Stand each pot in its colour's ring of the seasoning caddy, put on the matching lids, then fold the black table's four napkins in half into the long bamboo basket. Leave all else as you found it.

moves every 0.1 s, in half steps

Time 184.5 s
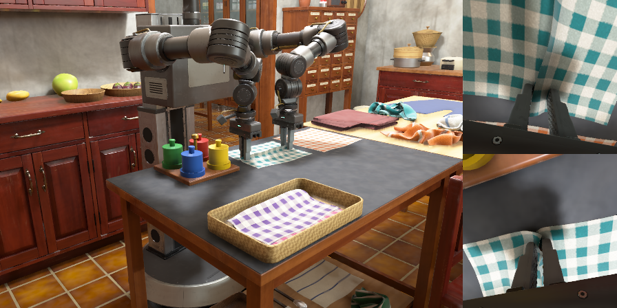C517 R511599566500600500439500580009e499504513 L550599596500600500439500580021e594502627

hold
L500504500500500500497
hold
L500504498500500500497
hold
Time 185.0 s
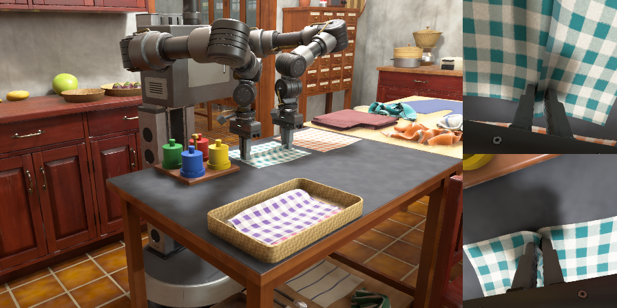C517 R511599566500600500439500580009e499504513 L550599596500600500439500580015e594502627

L502504500500500502497
hold
L500504500500500500497
hold
L500504500502500500497
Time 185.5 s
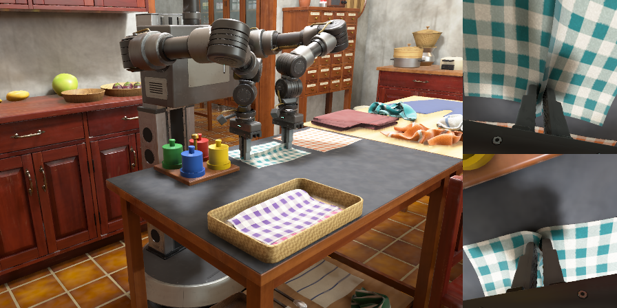C517 R511599566500600500439500580009e499504513 L550599596500600500439500580006e594502627

hold
L500504500500500500497
hold
hold
R500500500500500500533
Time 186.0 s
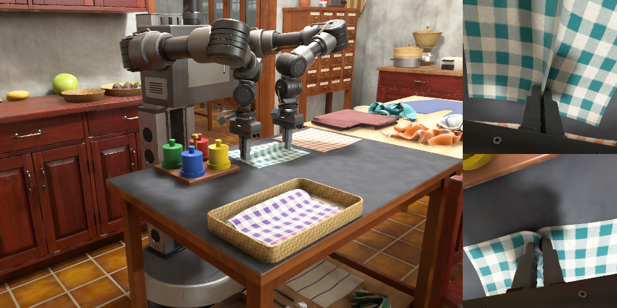C517 R511599566500600500439500580009e499504513 L550599596500600500439500580002e594502627

R498496502
R497494506 L500504500500500500507
R495494510
R495496510
R495498510
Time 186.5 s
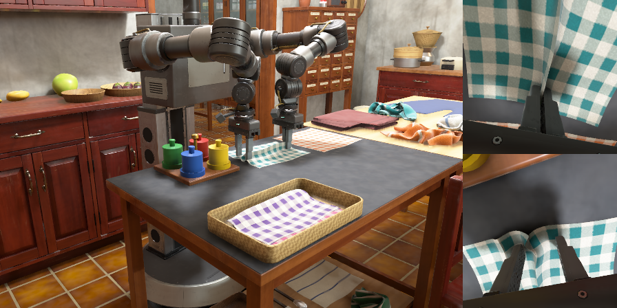C517 R510598567500600500440500580042e499503514 L550599596500600500439500580002e594502627

hold
hold
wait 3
R504502500
R510502499
R514504500
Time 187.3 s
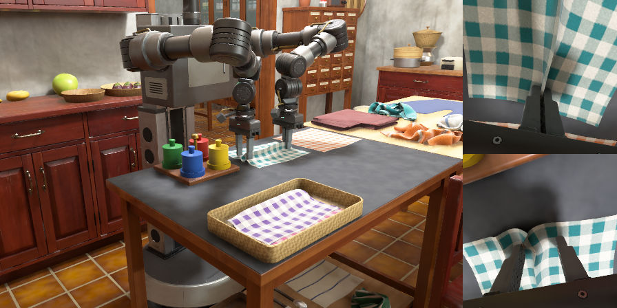C517 R511598568500600500440500580042e500503514 L550599596500600500439500580003e594502627

R512504499
R508508501502500500500
R504510500
hold
hold
hold
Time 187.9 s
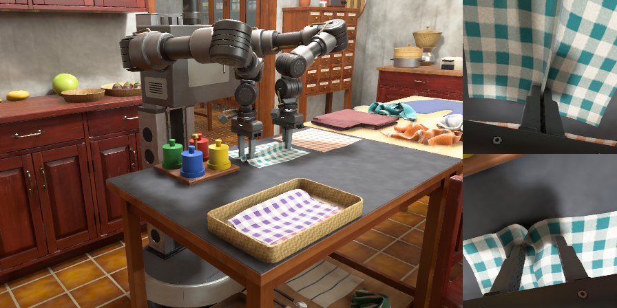C517 R512599568500600500440500580042e500504514 L550599596501600500439500580003e594502627

R500506500500500500497
hold
hold
R500506500500500500497
hold
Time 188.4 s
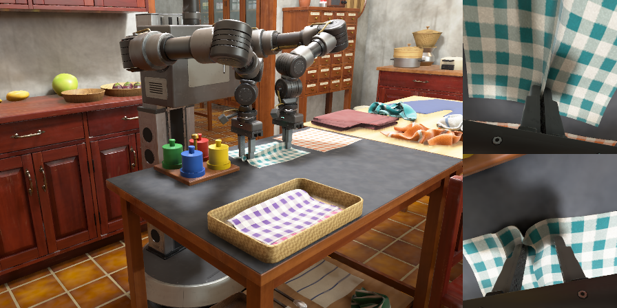C517 R512599568500600500440500580038e500504515 L550599596500600500439500580003e594502627

R500506500502498500497
hold
R500506498500500500497
R500506500
R500506500500500500497
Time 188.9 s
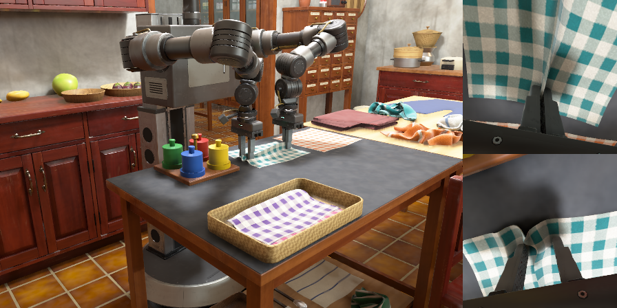C517 R512599568500600500439500580032e500504515 L550599596500600500439500580003e594502627

R500506500
R500506500502500500497
hold
R500506500500500500497
hold
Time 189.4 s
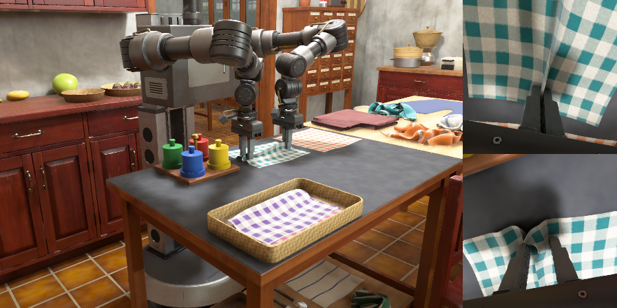C517 R513599568500600500439500580028e500504514 L550599596500600500439500580003e594502627

R498506502500500500497
hold
R500506500500500500497
hold
R500506498500500500497
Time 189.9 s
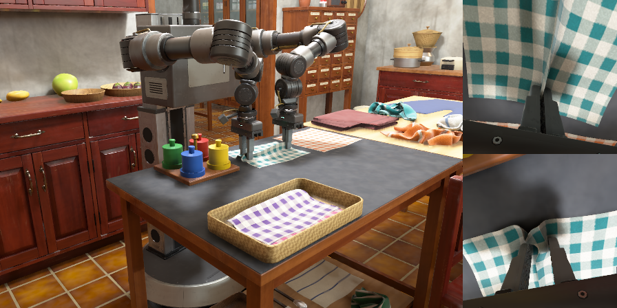C517 R512599568500600500440500580024e500504515 L550599596501600500439500580003e594502627

hold
R500506498500500500497
hold
R500506500500500500497
hold
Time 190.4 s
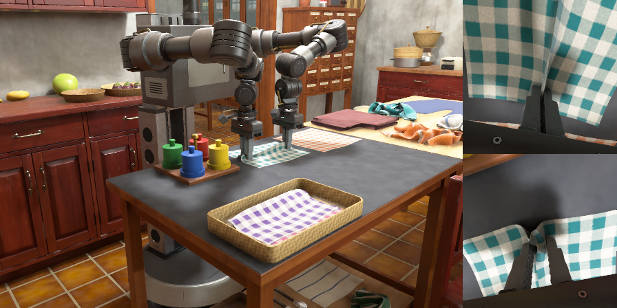C517 R513599568500600500440500580019e500504515 L550599596500600500439500580003e594502627

R500506500500498500497
hold
R500506500500500500497
hold
R500506498500500500497
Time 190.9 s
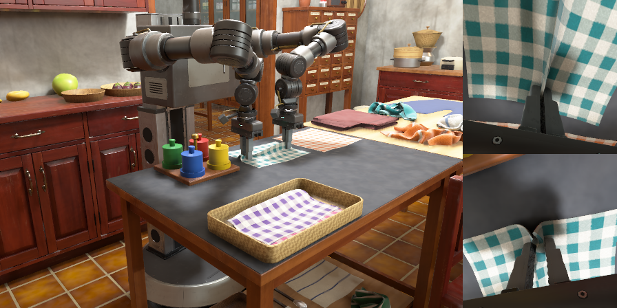C517 R513599568500600500439500580016e500504515 L550599596500600500439500580003e594502627

hold
R500506500500500500497
hold
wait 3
R500506500502500500495
hold
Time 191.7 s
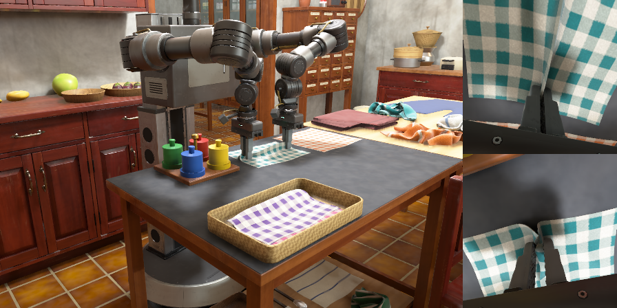C517 R513599568500600500440500580012e500504515 L550599596500600500439500580003e594502627

hold
hold
R500498500500500500496 L500496500
R500488500 L500486500
R500472500500500500504 L500470500
R498458500 L500456502500502500500
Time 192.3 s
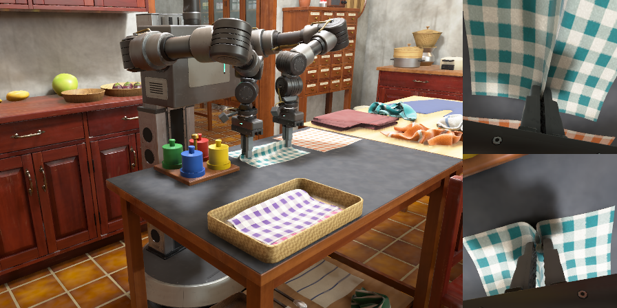C517 R513598568500600501440500580011e500502514 L550598596500600500439500580003e594500627

R500450498 L500450500
R502450496500502500500e488450499 L502450498
R507452495 L505452494
R507452493 L507452493
R509454491498500500500 L507452493e495456513
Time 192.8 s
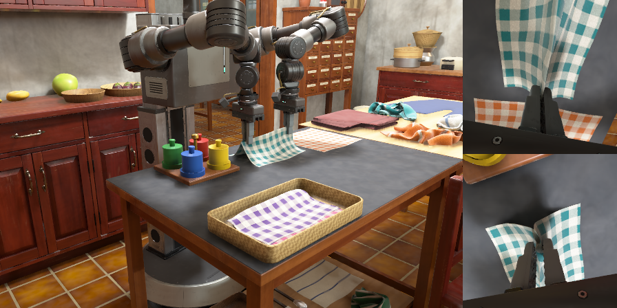C517 R514585567500600501440500580011e497491514 L551584595500600500440500580003e593490630

R511452489496498500500 L509452489498500500500e492454515
R513454487496498498500 L511454487498498498500e493458513
R514456485498498498500 L511456487498498498500
R514458483498498498500e479450506 L511456487498498498500
R514456483e477438512 L512456485496498498500
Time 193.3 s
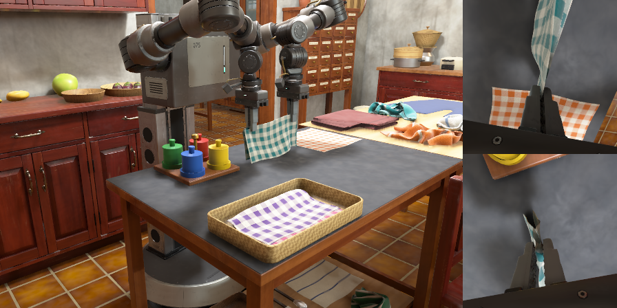C517 R516574564502600499439502580011e492480514 L554574592501600499439502580003e592480634

R514454485498498500500e477444510 L511456487
R514454485498498500500e477460504 L513456489498498498500
R516456484498498498500 L513456487498498498500e486458515
R516456482496498498500 L514456485498498498500e480448516
R514456483496498498500 L512456485498498498500e484454516
